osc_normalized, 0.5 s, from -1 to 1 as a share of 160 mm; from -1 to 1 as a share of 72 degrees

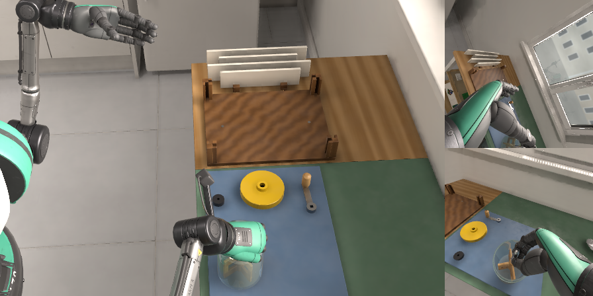R 546 127 153, -10 42 -90, 100 2 -10, 1, tips 16 39 124, 24 59 125, 6 50 123, -10 43 56, -22 42 51. L 351 485 415, 74 -68 -5, -61 -69 39, 96, tips 15 12 123, 21 -106 124, 4 -106 125, -13 -107 122, -28 -104 102. Base. Camera 469 -512 1146, 4 67 -74, 100 -7 -1

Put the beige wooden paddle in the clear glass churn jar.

[0.004, 0.000, -0.021, 0.000, 0.000, 0.000, 1.00, -0.007, -0.014, 0.007, 0.003, 0.011, 0.005, 0.000, 0.000, 0.000, 0.000, 0.000, 0.000, 0.000, 0.000, 0.000, 0.000, 0.000, 0.000, 0.000, 0.000, 0.000, -1.00, 0.000, 0.000, 0.000, 0.000, 0.000, 0.000, 0.000, 0.000, 0.000, 0.000, 0.000, 0.000, 0.000, 0.000, 0.000, 0.000, 0.000, 0.000]
